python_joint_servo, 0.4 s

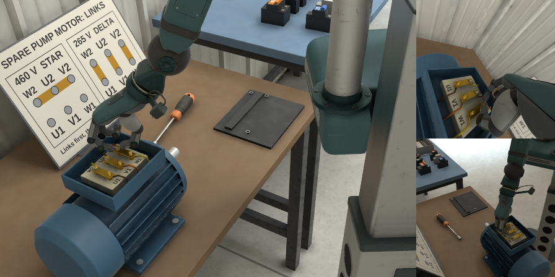R joints -89 44 111 -15 4, 57 569 204, -4 4 -100, 8 100 4, 4, tips 16 33 106, 22 60 109, 7 44 70. Torso joints 774. Base. Camera -720 336 868, 77 5 -64, 1 -100 -6
arm.servo_j([-1.546, 0.776, 1.937, -0.258, 0.070])
arm.gripper.move(0.004)
arm.move_thumb(0.016, 0.033, 0.106)
arm.move_index(0.022, 0.060, 0.109)
arm.move_middle(0.007, 0.044, 0.070)
torso.move(0.774)
base.move(0.000, 0.000, 0.000)

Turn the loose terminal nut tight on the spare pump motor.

arm.gripper.move(0.000)
arm.move_thumb(0.015, 0.043, 0.104)
arm.move_index(0.023, 0.049, 0.106)
arm.move_middle(0.007, 0.044, 0.069)
